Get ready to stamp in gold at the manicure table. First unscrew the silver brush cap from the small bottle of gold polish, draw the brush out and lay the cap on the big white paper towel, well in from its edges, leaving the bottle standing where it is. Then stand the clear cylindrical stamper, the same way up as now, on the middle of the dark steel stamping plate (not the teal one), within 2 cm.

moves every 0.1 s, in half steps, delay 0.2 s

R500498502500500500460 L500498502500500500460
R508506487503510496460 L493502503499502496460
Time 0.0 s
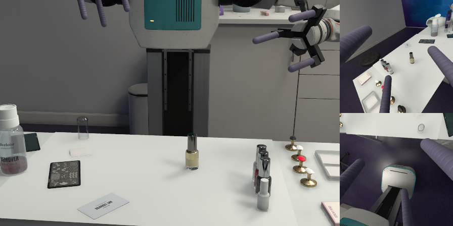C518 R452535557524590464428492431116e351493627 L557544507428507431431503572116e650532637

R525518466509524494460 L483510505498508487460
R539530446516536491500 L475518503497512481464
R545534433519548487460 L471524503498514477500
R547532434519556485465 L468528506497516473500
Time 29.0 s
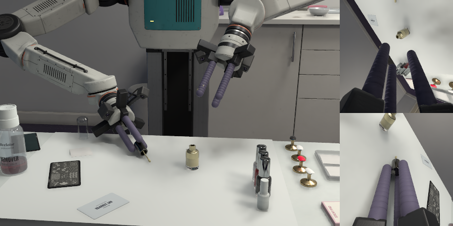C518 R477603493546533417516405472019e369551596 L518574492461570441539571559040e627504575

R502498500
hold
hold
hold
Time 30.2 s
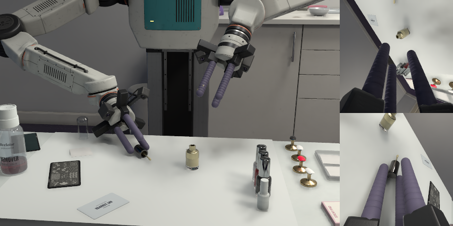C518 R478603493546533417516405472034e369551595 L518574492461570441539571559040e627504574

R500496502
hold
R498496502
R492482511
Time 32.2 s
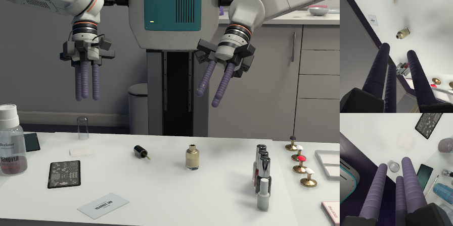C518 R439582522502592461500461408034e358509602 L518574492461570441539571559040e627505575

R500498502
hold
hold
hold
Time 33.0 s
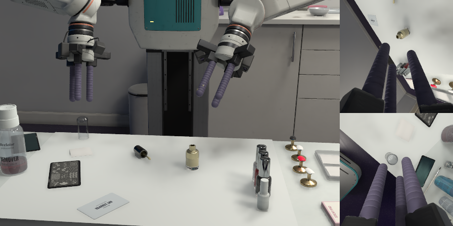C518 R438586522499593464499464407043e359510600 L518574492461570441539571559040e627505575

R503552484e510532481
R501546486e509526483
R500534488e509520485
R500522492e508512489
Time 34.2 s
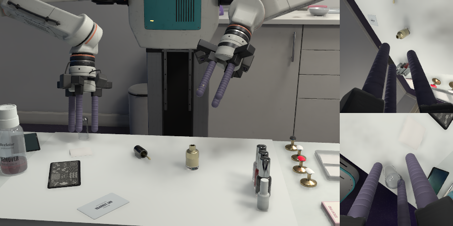C518 R438602517500594465500465406053e362516595 L518574492461570441539571559040e627504574

hold
hold
hold
R500498502500500500506
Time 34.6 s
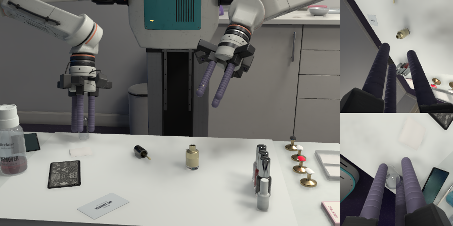C518 R439602517500594465500465406033e362516595 L518574492461570441539571559040e627504574

hold
hold
hold
hold
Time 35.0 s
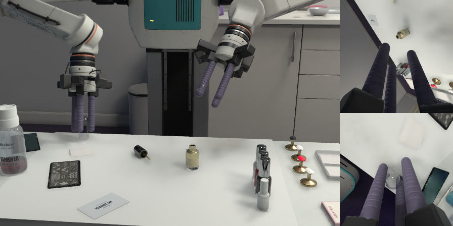C518 R439602517500594465500465406033e362516595 L518574492461570441539571559040e627504574

hold
hold
hold
hold
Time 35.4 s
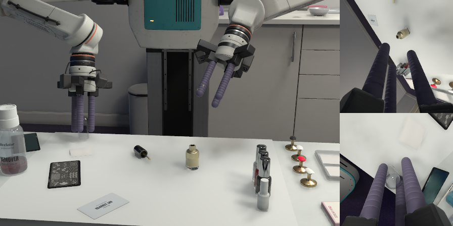C518 R438602517500594465500465406033e362516595 L518574492461570441539571559040e627504574

hold
hold
hold
hold
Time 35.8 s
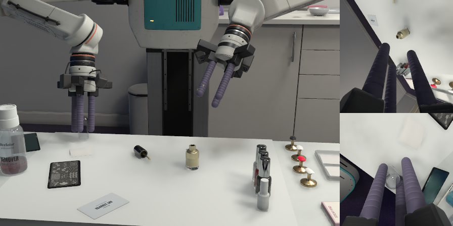C518 R438602517500594465500465406033e362516595 L518574492461570441539571559040e627504574

hold
hold
hold
hold
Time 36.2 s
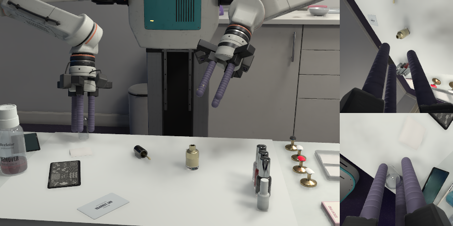C518 R438602517500594465500465406033e362516595 L518574492461570441539571559040e627504574

hold
hold
hold
hold
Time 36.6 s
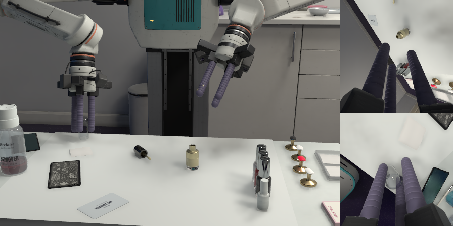C518 R438602517500594465500465406033e362516595 L518574492461570441539571559040e627504574

hold
hold
hold
hold
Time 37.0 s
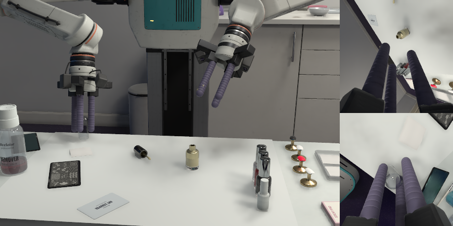C518 R438602517500594465500465406033e362516595 L518574492461570441539571559040e627504574

hold
hold
hold
hold
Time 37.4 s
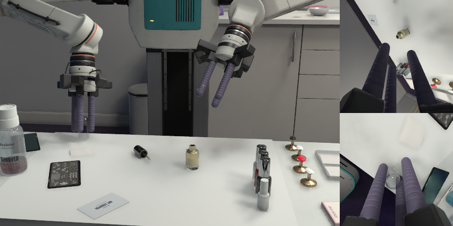C518 R438602517500594465500465406033e362516595 L518574492461570441539571559040e627504574

hold
hold
hold
hold
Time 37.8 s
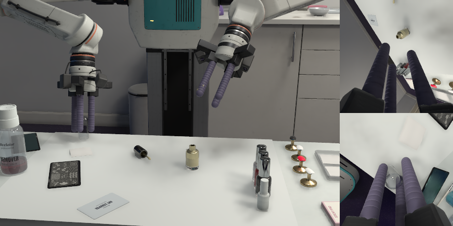C518 R438602517500594465500465406033e362516595 L518574492461570441539571559040e627504574

hold
hold
hold
hold
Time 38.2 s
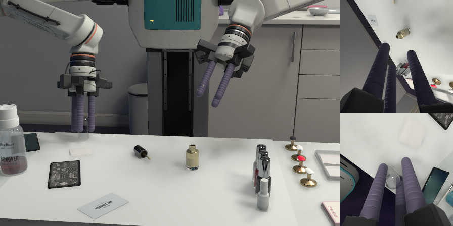C518 R438602517500594465500465406033e362516595 L518574492461570441539571559040e627504574

hold
hold
hold
hold
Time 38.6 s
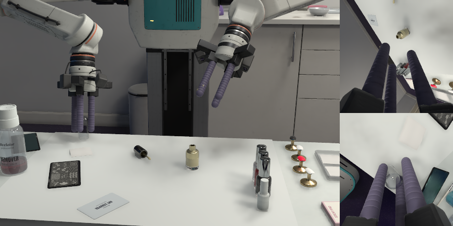C518 R438602517500594465500465406033e362516595 L518574492461570441539571559040e627504574

hold
hold
hold
hold
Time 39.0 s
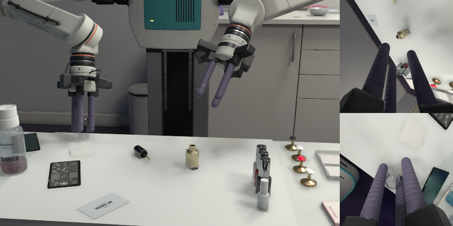C518 R438602517500594465500465406033e362516595 L518574492461570441539571559040e627504574

hold
hold
R500494498
R501482486
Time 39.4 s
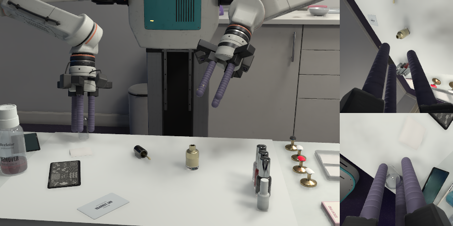C518 R438602517500594465500465406033e362516595 L518574492461570441539571559040e627504574

R500468469
R500462447
R498462424
R499466406
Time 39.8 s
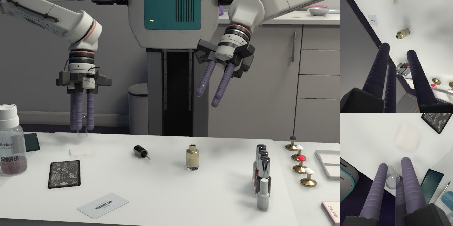C518 R438598512500594465500465406033e364514592 L518574492461570441539571559040e627504574

R499476396498500500500e541504453
R500486392
R499496394
R498504400
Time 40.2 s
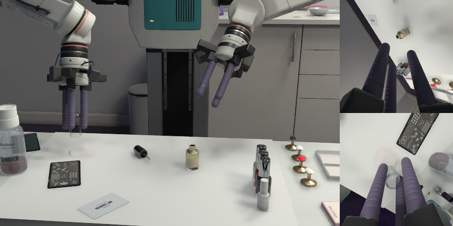C518 R438592490500594465500465406033e374513581 L518574492461571441539571559040e627504575

R498512410496500499500
R499518431
R499520453
R498510477
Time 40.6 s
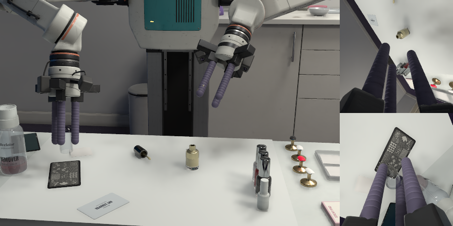C518 R438594468500594465500465406033e386516571 L518574492461570441539571559040e627504575

hold
hold
hold
hold
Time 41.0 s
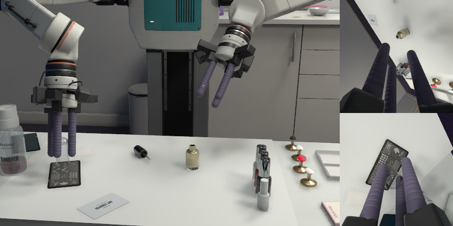C518 R438596464500593464500464407033e388517570 L518574492461570441539571559040e627504575

R500500502
R500506502
R502518500
R504526499
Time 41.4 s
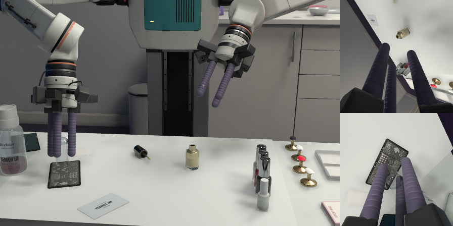C518 R438596464500593464500464407033e388517570 L518574492461570441539571559040e627504575

R502524500500500500500
R502514502
R500504502
hold
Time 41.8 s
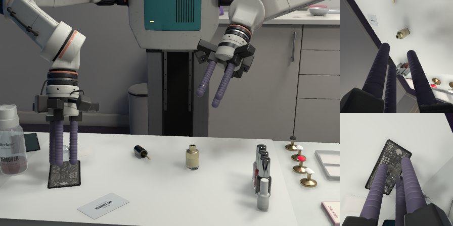C518 R438601463500593464500464407033e389520569 L518574492461570441539571559040e627504575

R500502502
hold
hold
R500502502500500500520
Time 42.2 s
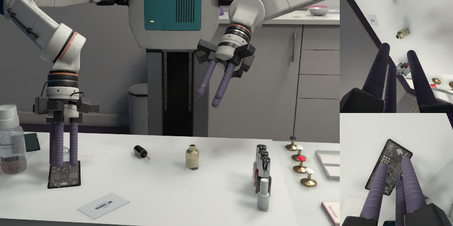C518 R439601463500593464500464407033e389520569 L518574492461570441539571559040e627504575

hold
hold
hold
hold
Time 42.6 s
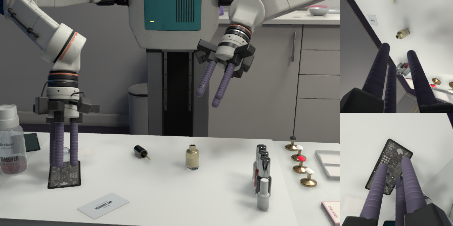C518 R439602463500593464500464407044e389520569 L518574492461570441539571559040e627504575

hold
hold
R500496502
hold
